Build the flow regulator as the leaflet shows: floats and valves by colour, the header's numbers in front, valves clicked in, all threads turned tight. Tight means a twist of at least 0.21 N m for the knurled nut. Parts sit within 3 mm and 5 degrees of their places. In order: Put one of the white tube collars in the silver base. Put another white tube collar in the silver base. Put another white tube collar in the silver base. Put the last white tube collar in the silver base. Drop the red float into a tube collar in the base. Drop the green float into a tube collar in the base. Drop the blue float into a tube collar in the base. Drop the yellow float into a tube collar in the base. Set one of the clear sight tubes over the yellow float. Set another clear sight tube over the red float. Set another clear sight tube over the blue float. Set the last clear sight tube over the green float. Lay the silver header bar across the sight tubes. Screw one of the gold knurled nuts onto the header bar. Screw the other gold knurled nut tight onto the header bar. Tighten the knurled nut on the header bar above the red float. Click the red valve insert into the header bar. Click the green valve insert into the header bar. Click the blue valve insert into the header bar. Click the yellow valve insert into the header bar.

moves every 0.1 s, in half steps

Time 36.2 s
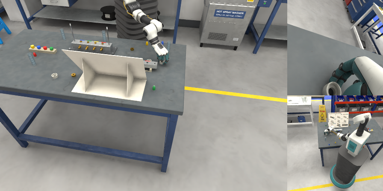C545 R531700531500600500577500436028t515526624i524569625m506569625r490540563l479539556e479646617

R501464503r500500497l500500498
R501464503t501515496i499492498l500500498
Rt501516496r500501497l500501498
Rl500501498
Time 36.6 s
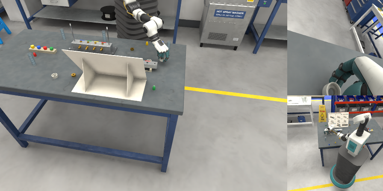C545 R531694531500600500577500436027t515526624i524568625m506568625r490540559l479540553e479646617

R502496501i499492498m500492497r500501498l500501498
hold
R499494502500502500500r500501499l500501499
R496482503500508500500
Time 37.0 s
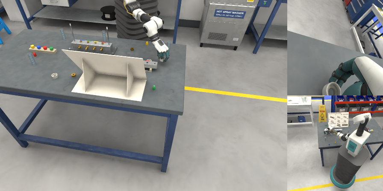C545 R531694531500600500577500436027t515526624i524568625m506568625r490541557l478541552e479646617

R489466503500516500500
R476450503500528500500r499501499
R460444503500536500500
R446446503500542500500
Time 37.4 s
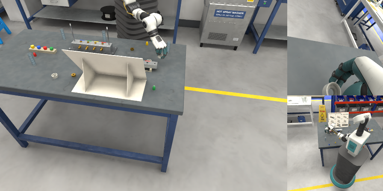C545 R526687531501600500565500424027t515526624i524568625m506568625r490542556l478541551e479648620

R438452500499542502500
R432460499501542503500
R429464500501542503500
R425470500500542500500
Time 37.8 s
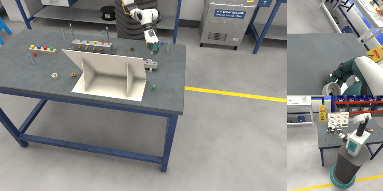C545 R513679530500600500541500409027t515526624i524568625m506568625r490542556l478541551e475651623

R424474502499542502500
R422476501499542502500
R422478501501542503500t502516495r500501499
R419482502502542501500
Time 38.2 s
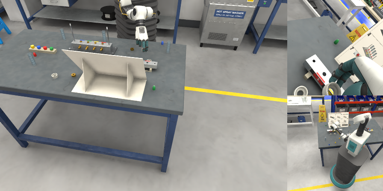C545 R498674530500600500513500401027t515526624i524568625m506568625r490543556l478541551e468654624

R414484503499542502500
R409486505499542502500
R406486506499542502500
R401488505501542503500
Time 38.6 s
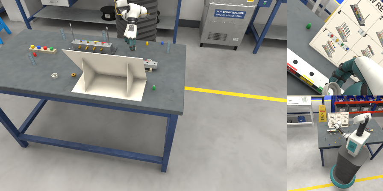C545 R482672530500600500488500401027t516526624i524568625m506568625r490543556l478541551e458656624

R396492507501542503500
R387496511502540501500
R382498515500538500500
R380502519499534502500
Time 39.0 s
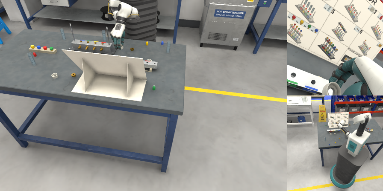C545 R458672532499600500458500409027t516526624i524568625m506568625r490543556l478541551e441656623

R380506523501530503500
R382510533501526503500
R385514540501520503500
R396518553500514500500
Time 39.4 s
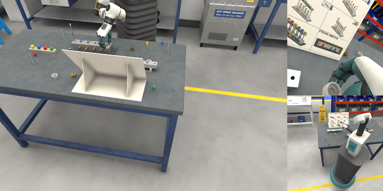C545 R434674538498600501442499419027t516526624i524568625m506568625r490543556l478541551e414651627

R408520564500508500500
R433520573
R457520579
R486520588502498501500
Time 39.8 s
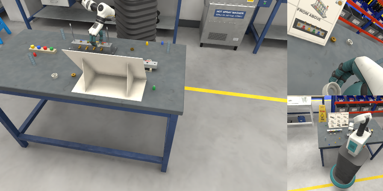C545 R419679551498600500439499421027t516526624i524568625m506568625r490543556l478541551e384631634

R511522597502494501500
R525520587502492501500
R530514562502492501500
R522508535
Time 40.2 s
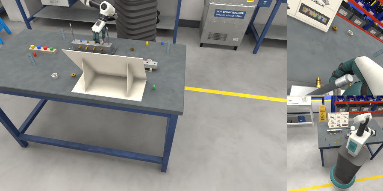C545 R422683568497600501443499418027t516526624i524568625m506568625r490543556l478541551e379628644

R514504512
hold
R504500497
hold
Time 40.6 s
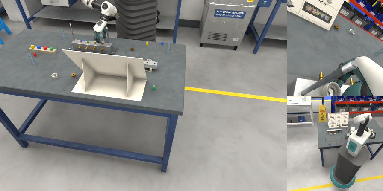C545 R423684569497600501443499418027t516526624i524568625m506568625r490543556l478541551e382632647

hold
R504504500498500499500
R506510501
R504516502498500499500
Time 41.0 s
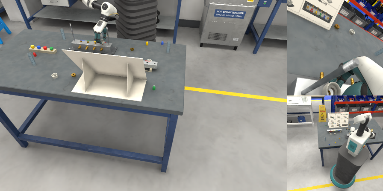C545 R423684570498600500443499418027t516526624i524568625m506568625r490543556l478541551e382633649

R504516500
R503514499
R504510500
hold
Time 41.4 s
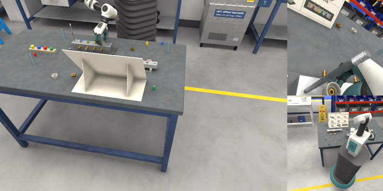C545 R423687570498600500443499418027t516526624i524568625m506568625r490543556l478541551e385637652

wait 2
Rt501511498i499494499m500494498
Rt500503500i500498500m500498500
Rt500499500i500501500m500501500
Rt500497500i500503500m500503500
Rt500497500i500503500m500503500
Rm500502500
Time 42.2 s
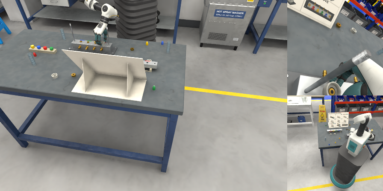C545 R423688570498600500443499418031t515525624i524571625m506571625r490543556l478541551e385637652

Rt500497500
hold
R503496499t500496500
R501480498
R502464501r500499501l500500501
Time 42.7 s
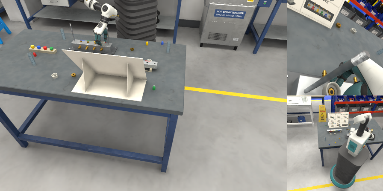C545 R423687570498600500443499418036t515521624i524572625m506572625r490543556l478541551e384636650

R508460511500496500500m500501500r500498504
R516468525500490500500t500500501l501498505
R533482552500482500500i499501500r500499507l500499503
R546494571500476500500r500499505l501497504
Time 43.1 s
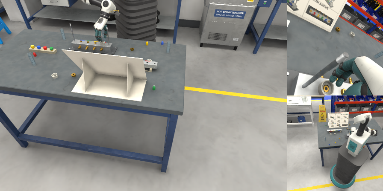C545 R425681574498600499449498414037t515521624i524572625m506573625r490541561l478540555e377625647

R554504568500474500500r500500504l501498503
R555508550500476500500t500499500r500500502l501499503
R556514535500476500500r500500502
R564518517500474500500
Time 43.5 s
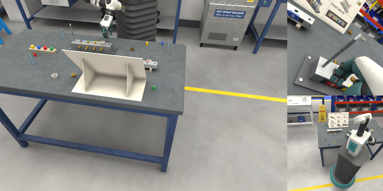C545 R434682585498600499462498408037t515521624i523573625m506573625r490541565l479538558e394645671

R576520498500468500500l500500501
R582518474501464498500
R581514456501460498500
R575508443500458500500l500501501
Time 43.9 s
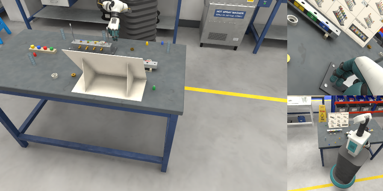C545 R450686582499600499486499401038t515520624i523573625m506573625r490540566l479538559e416657675

R569504435500458500500
R566502433500458500500
R564500433501458498500
R562498433501460498500
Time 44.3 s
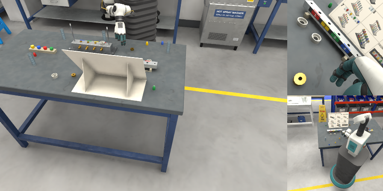C545 R463687569499600499515499401038t515520624i523573625m506573625r490540566l478539560e424662661

R562498433500460500500
R562496433500460500500
R562496433498460499500
R563496434499458497500
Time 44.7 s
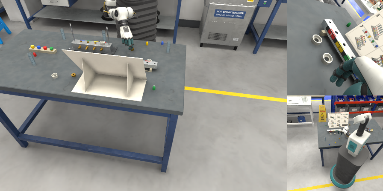C545 R475687556499600500541500409038t515520624i523573625m506573625r490540566l478539560e431662646

R566496433501458498500
R569496435500460500500
R576498437500460500500
R583500440500458500500
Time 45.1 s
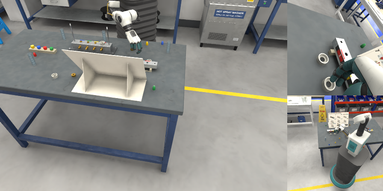C545 R488687543500600500565500424038t515520624i523573625m506573625r490540566l478539560e443660631

R586502442499460497500
R587512454498464499500
R581522464498468499500
R561528481500474500500
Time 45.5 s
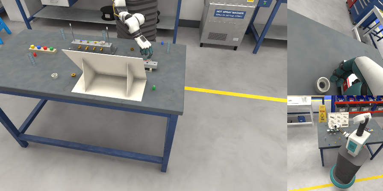C545 R505690532500600500582500443038t515520624i523573625m506573625r490540566l478539560e458653618

R535530494500482500500
R515520501
R505506503498496499500
hold
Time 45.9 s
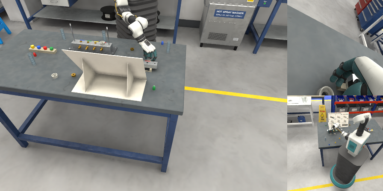C545 R510695531500600501587500451038t515520624i523573625m506573625r490540566l478539560e461651615

hold
hold
R498508504
R497518505
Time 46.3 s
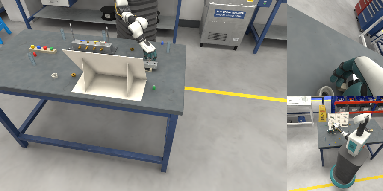C545 R509696531500600500587500451038t515520624i523573625m506573625r490540566l478539560e461651616

R497524505
R500522504
R501516503
R501508503
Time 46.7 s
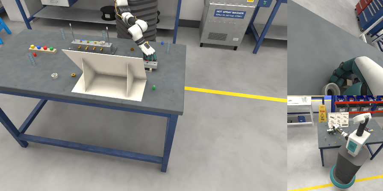C545 R509700531500600500587500451038t515520624i523573625m506573625r490540566l478539560e461652616

R501502503
hold
hold
R501498503t500505500i500495500m500495500
hold
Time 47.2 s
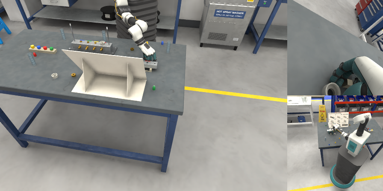C545 R509701531500600500587500451035t515521625i523571625m506571625r490540566l478539560e461652616

Rt500505500i500495500m500495500
Rt500505500i500495500m500495500
Rt500501500i501500500m500495500
Ri500501500m500495500
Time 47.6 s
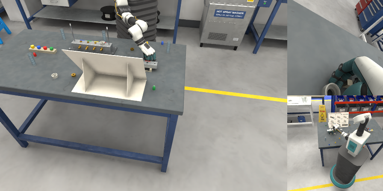C545 R509700531500600500587500451030t515522625i524568626m506566626r490540566l478539560e461652616

Rt501508498i500496499m500498499l501500499
Rt501516496i499493498m500496497r500500497l501500497
Rt502521495i499490498m500494497
Rt501519495m500493497r500500497
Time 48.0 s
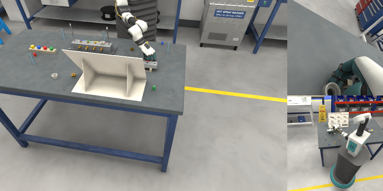C545 R509701531500600500587500451027t515524624i524567625m506566625r490540563l479539557e461652616

R501494503r500500497l501500498
R501488503m500492497l501500498
R501476503r500500497l500500498
R501462503t502512497i499493498m500495498r500500497l500500498
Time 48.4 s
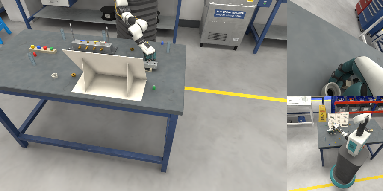C545 R509698532500600500587500451027t514525624i524567626m507566625r490540560l479539555e461652616

R501464503l500500498
Rr500501497l500501498
Rl500501498
R502496501
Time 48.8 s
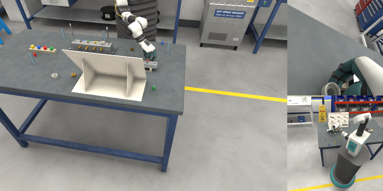C545 R509695532500600500587500451028t515524624i524567625m507566625r490541557l479540552e461652616

hold
Rr500501499l500501499
hold
R498484504500504500500
R495466504500508500500r499502499
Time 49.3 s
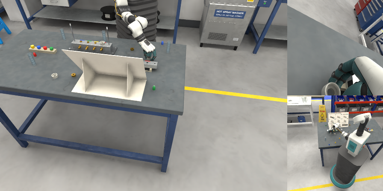C545 R509694531500600500587500450028t515524624i524567625m507566625r490542556l478541551e461652616

R485442506500514500500
R467422510500522500500
R447414514501530498500
R427422517501536498500t502514497i498492498m499494498
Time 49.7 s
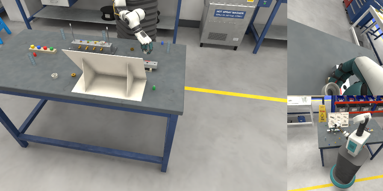C545 R501679533501600500577499436027t515524624i524567625m507566625r490543556l478541551e456653618

R413440517501538498500t502516497i498491498m499493498
R405462516501536498500t502518496
R411480513501530498500
R429492509503520499500i499490497
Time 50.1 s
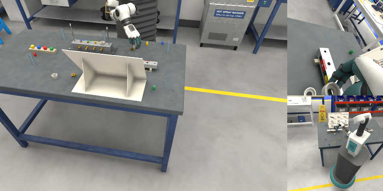C545 R484673536503600500560498420027t515525624i523568626m506566625r490543556l478541551e439655621

R456498506503510499500t501512497i499492498m500495498
R482500504500504500500
hold
hold
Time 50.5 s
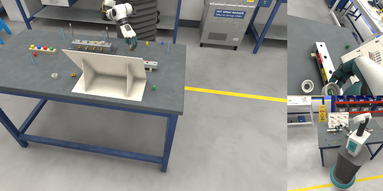C545 R480673536503600500558498419027t515524624i524568626m506566625r490543556l478541551e432655622

hold
hold
R499496502
B499499500
B494494500
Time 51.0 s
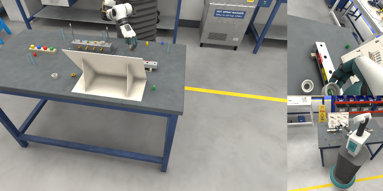C545 R480673536503600500558499419027t515524624i523568626m506566625r490543556l478541551e432655622

B488487500
R495496504 B482481500
B478476499
B474472499
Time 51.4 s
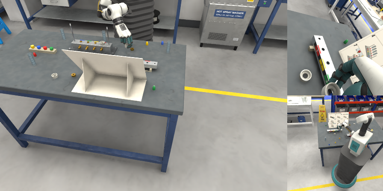C545 R469673538503600500558499419027t515524624i523568626m506566625r490543556l478541551e421655624

B472470499
Rt500512497 B472470500
B474472499
B477475499
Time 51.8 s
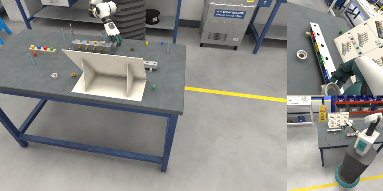C545 R452673542503600500558499418028t515524624i523567626m506566625r490543556l478541551e405655628

B481479499
B487485500
B493492500
hold
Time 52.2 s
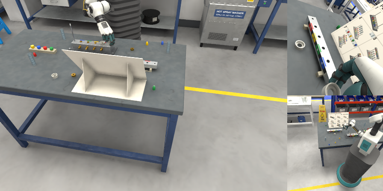C545 R442673544503600500558498418028t514524624i523567626m506566625r490543556l478541551e397655630

hold
hold
hold
hold
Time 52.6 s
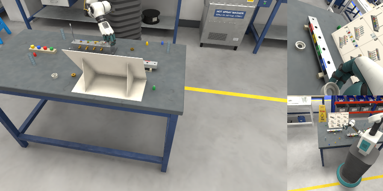C545 R444673544503600500558499418027t514524624i524567626m506565625r490543556l478541551e396655630

hold
Rm500497499
hold
hold
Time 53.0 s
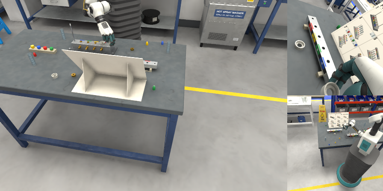C545 R443673544503600500558499418027t514524624i524567626m506565625r490543556l478541551e396655630

R484496505500504500500
R462494511500510500500
R435490524500520500500
R420484538500526500500
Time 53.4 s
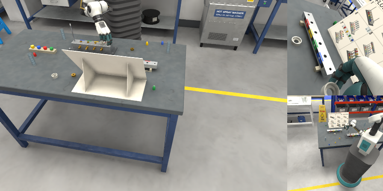C545 R437673545503600500552499415027t514524624i524567626m506565625r490543556l478541551e387653632

R416488554501532498500
R422496564501534498500
R430514574501536498500t503514497i499491497m500496499
R438528576500536500500t503516497i499490497m500495499
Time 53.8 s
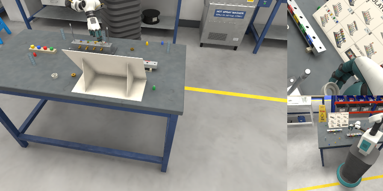C545 R420672557504600500531498405027t514524624i524567625m506565625r490543556l478541551e360643641

R448542574500532500500t503517496m500494498
R456548565500528500500
R469544549501520498500t502514497m500496499
R481534531501514498500t502512497i499492498m500498499
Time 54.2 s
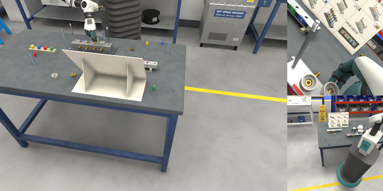C545 R411681570504600499513498401026t514525624i524567625m506565625r490543556l478541551e349635653

R492518514
hold
R503500499501500503500m500497499
R503498499
